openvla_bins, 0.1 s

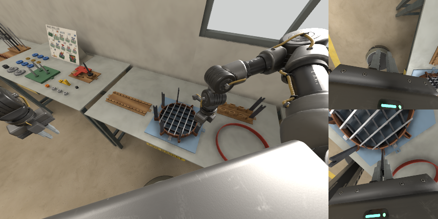R 195 77 624, 0 60 80, 72 -55 41, 6. L -493 107 507, 0 60 80, 63 -62 47, 18. Base. Head -15 53. Camera 692, 0 -60 -80

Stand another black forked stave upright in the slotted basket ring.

128 128 128 128 128 128 0 128 128 128 128 128 128 41 128 128 128 128 128
